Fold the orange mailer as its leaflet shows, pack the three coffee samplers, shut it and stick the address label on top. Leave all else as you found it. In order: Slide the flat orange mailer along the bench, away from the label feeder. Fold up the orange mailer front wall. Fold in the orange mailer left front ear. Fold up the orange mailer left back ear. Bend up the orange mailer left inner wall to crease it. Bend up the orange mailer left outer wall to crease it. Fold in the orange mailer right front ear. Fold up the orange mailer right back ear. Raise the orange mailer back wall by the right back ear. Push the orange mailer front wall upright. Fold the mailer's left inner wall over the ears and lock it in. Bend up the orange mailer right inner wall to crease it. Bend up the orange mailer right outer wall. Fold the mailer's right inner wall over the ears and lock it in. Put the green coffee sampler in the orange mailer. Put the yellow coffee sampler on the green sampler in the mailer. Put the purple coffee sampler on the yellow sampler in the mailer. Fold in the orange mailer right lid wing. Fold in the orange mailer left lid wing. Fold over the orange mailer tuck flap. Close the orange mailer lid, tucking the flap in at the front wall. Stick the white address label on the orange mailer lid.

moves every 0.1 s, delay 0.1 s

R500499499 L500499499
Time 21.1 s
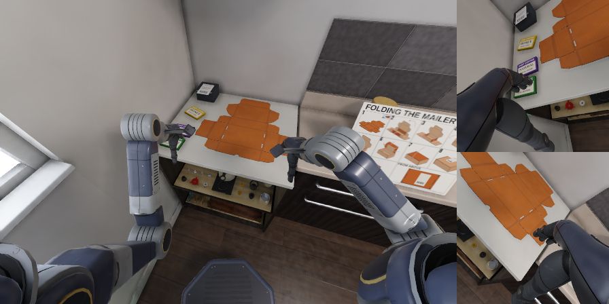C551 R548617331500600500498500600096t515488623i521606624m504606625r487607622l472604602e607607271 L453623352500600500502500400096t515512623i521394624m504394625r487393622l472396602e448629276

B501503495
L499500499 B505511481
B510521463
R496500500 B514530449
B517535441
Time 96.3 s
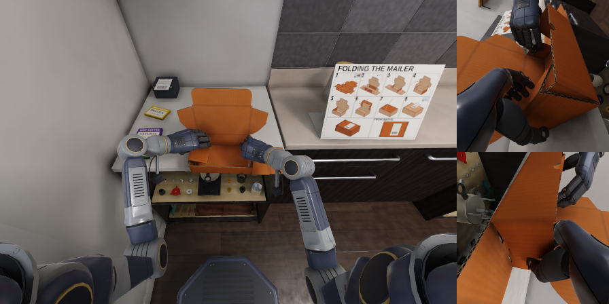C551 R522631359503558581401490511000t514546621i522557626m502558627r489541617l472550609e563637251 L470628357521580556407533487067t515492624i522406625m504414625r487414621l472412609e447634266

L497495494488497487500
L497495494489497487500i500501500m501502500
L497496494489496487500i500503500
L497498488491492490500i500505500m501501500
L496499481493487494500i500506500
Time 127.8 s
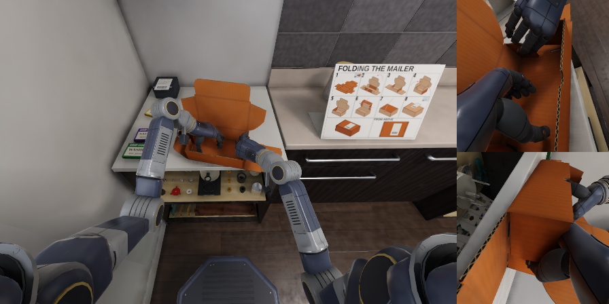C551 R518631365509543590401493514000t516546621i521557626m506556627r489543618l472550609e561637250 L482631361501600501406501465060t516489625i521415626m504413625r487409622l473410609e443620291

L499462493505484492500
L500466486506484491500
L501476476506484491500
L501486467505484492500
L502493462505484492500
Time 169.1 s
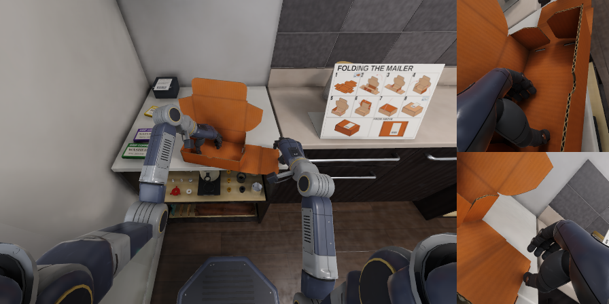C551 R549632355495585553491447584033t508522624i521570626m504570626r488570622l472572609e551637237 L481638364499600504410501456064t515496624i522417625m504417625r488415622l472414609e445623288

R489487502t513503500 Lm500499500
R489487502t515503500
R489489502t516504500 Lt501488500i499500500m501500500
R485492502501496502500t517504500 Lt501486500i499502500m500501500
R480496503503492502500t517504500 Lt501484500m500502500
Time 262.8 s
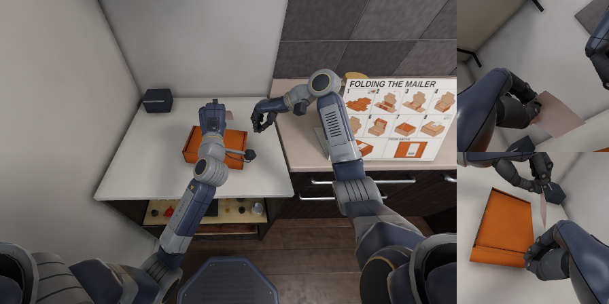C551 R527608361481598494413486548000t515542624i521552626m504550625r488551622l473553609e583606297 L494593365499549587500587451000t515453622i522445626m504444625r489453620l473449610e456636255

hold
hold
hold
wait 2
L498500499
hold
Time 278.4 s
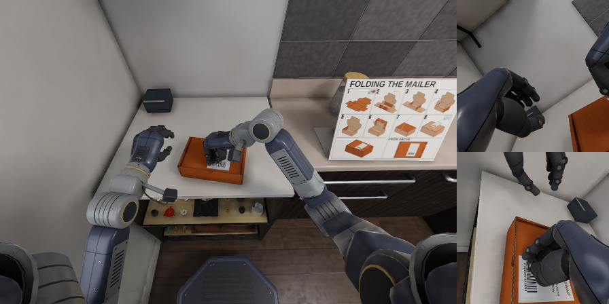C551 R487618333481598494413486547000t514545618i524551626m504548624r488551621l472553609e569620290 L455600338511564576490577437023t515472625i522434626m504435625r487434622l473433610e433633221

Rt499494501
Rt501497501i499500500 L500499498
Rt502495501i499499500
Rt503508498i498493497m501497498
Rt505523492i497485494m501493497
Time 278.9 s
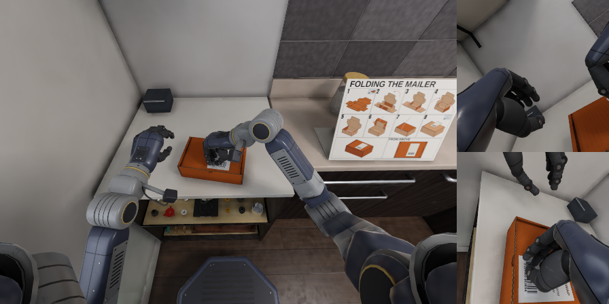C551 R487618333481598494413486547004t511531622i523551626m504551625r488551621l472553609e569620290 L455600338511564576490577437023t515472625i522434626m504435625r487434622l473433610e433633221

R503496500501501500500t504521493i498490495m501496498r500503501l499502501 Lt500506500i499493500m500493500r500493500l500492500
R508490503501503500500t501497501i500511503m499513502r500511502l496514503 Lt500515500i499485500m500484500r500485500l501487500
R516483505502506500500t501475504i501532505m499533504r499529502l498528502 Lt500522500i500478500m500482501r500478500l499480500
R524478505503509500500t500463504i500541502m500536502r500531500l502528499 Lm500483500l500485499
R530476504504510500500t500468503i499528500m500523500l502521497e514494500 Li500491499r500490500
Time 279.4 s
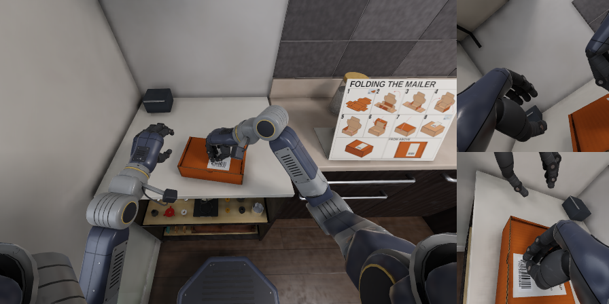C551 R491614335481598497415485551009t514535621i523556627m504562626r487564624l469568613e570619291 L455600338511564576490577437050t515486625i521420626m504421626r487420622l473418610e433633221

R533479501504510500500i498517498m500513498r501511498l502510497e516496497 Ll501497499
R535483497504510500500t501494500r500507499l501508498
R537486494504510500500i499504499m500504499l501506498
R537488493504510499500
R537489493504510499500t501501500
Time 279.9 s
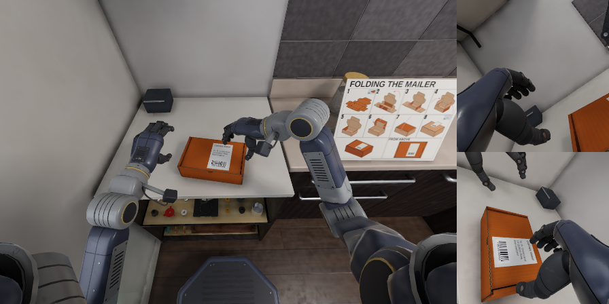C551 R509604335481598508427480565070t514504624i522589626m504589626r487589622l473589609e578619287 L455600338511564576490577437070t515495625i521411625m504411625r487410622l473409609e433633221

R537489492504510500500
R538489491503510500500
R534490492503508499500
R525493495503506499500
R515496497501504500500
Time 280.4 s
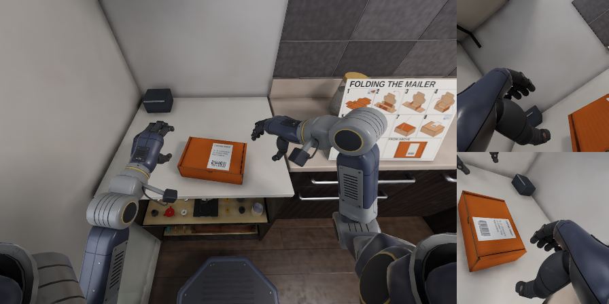C551 R530598332484597519440475576070t515504624i521589626m504589625r487590622l473592608e584621279 L455600338511564576490577437070t515495625i521411625m504411625r487410622l473409609e433633221

R506498498500502500500
hold
hold
hold
hold
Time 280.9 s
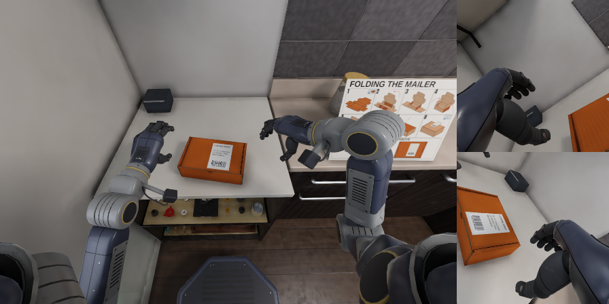C551 R534597331485597521443474578070t515504624i521589626m504589625r487590622l473592608e585621278 L455600338511564576490577437070t515495625i521411625m504411625r487410622l473409609e433633221

hold
hold
hold
hold
hold
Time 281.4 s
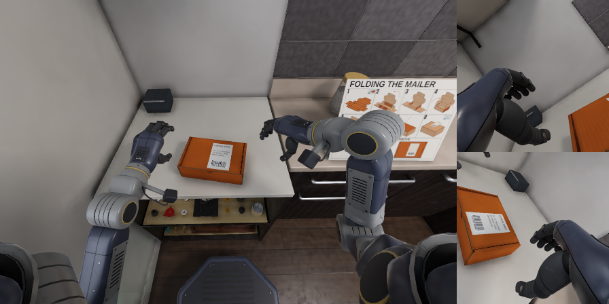C551 R534597331485597521443474578070t515504624i521589626m504589625r487590622l473592608e585621278 L455600338511564576490577437070t515495625i521411625m504411625r487410622l473409609e433633221

done
